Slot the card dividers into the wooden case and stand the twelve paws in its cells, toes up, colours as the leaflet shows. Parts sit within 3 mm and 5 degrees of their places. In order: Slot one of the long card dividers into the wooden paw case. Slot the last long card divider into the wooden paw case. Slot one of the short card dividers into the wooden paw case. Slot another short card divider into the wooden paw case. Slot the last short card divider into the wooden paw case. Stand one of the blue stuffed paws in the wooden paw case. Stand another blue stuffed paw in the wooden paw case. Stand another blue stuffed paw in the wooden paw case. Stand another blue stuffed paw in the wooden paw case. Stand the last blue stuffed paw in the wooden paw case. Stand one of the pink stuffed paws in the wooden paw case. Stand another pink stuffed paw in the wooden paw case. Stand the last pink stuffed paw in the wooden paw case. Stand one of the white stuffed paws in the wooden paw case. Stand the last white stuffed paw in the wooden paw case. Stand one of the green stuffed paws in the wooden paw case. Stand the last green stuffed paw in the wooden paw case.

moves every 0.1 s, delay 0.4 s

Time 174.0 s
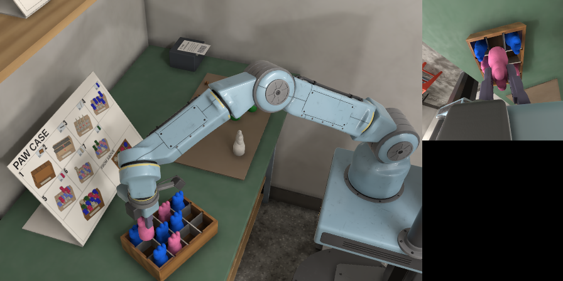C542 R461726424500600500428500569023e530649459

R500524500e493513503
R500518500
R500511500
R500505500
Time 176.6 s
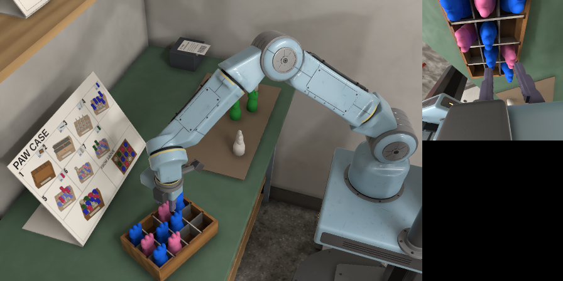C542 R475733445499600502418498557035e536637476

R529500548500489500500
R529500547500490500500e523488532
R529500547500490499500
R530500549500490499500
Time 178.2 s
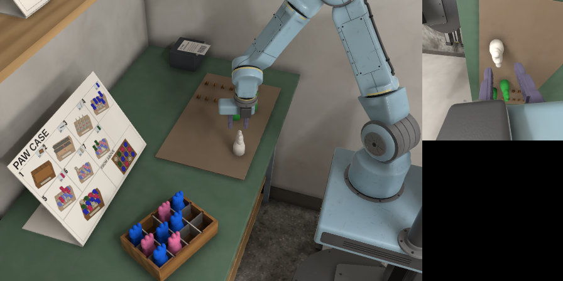C542 R526734522500600500400500500035e577619523

R500504500500499500500
R500510499
R499517498
R499522498
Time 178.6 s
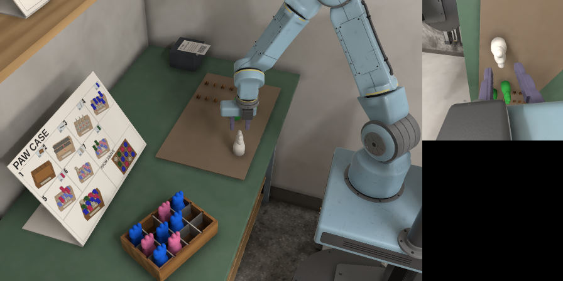C542 R527737523500600500400500499035e576620524

R499522499
R499517500
R498511500
R498505500
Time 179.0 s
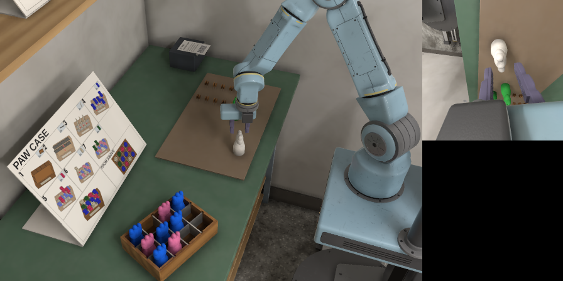C542 R527741523500600500400500498035e573623525

hold
R500500500
R500500500501500500485
hold
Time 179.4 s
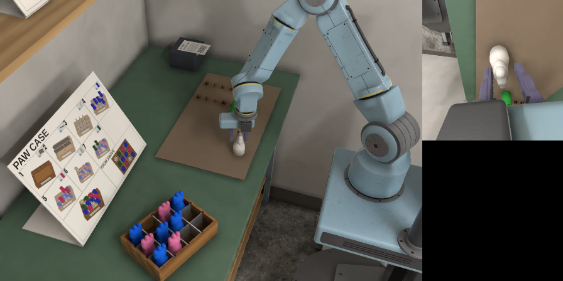C542 R526748523500600500400500498035e567627526

hold
hold
hold
hold
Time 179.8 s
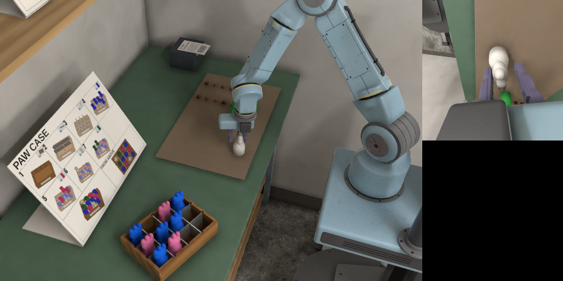C542 R526749523500600500400500498034e566627526

R499500500500500500496
hold
R500500500
hold
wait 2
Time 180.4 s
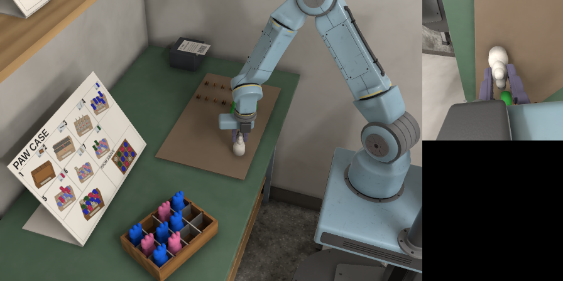C542 R526749523500600501400500498023e566627526

hold
R500494500
R500486499
R500472499
R499461497499501500500
R496455489499503500500
R493456480500506500500
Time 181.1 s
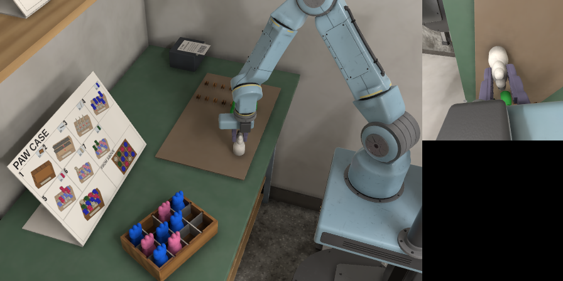C542 R526748523500600501400500498023e567626525

R488464467500509500500
R485476457500512500500
R482489452500513500500
R482497451500513500500
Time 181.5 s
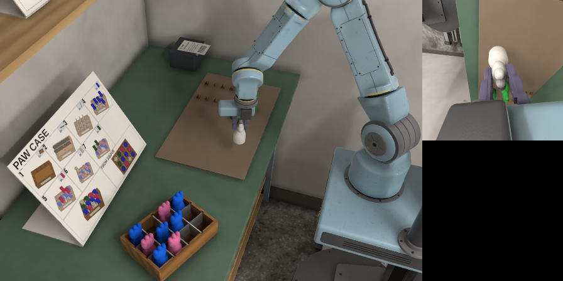C542 R525733521500600500400500500023e577618521

R482500450500514500500e479504481
R482501450500514500500e479505480
R482500449500514500500
R482500449500514500500
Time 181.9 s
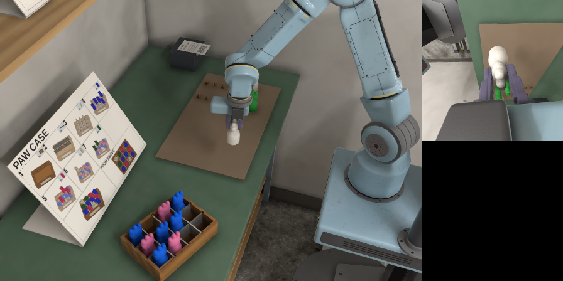C542 R519721504500600501401500517023e576613509

R482500450499514500500
R481500449499514500500
R482500449500514500500
R482500450500514501500
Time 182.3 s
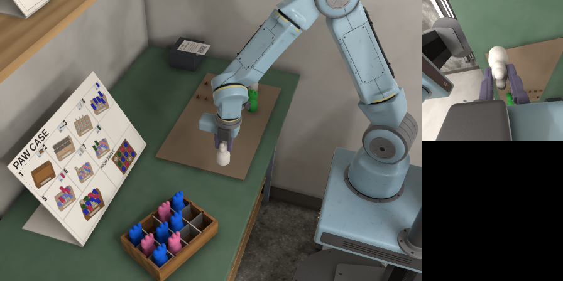C542 R510721482500600501407500537023e567615499

R484500455500512501500
R487501464500510500500
R492505476500507500500
R496507488
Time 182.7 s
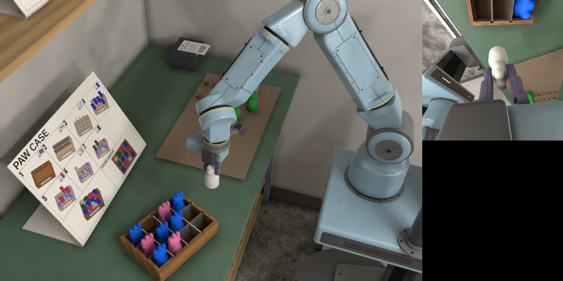C542 R502721460501600500417501556023e557618488

R499505496500501500500
hold
hold
hold
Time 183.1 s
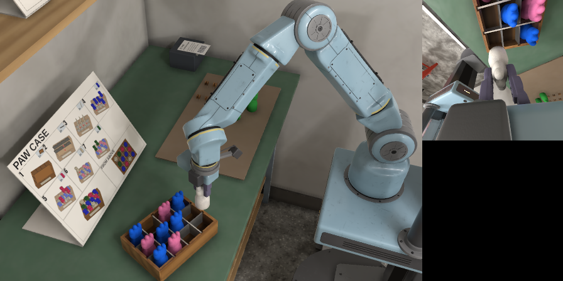C542 R496722444501600500427500568023e551622478

R499506501
R499513500
R500522499
R501528499
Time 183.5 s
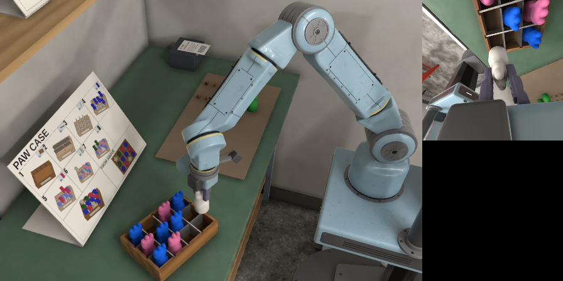C542 R496724443501600500428500569023e550623477

R500533500
R500532501
R500528500
R500523500
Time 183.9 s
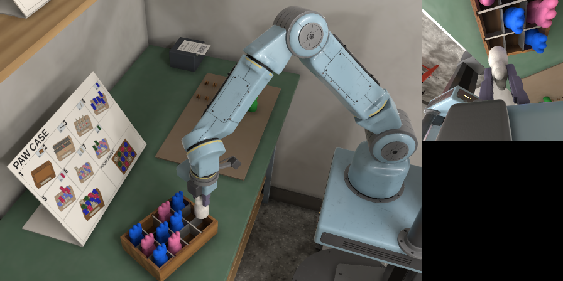C542 R495731443501600501427500569023e547626477

R500518500
R500512500
R500506500
hold
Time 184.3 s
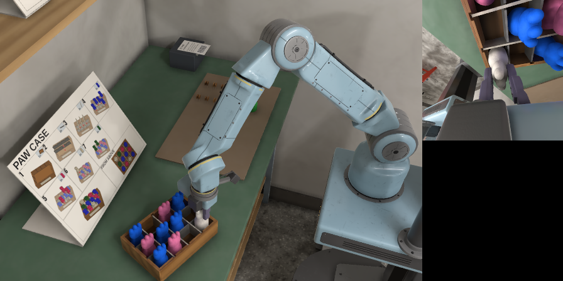C542 R495744443501600500428500569023e541632475

hold
R500501500500500499510
R500501500500500499509
hold
hold
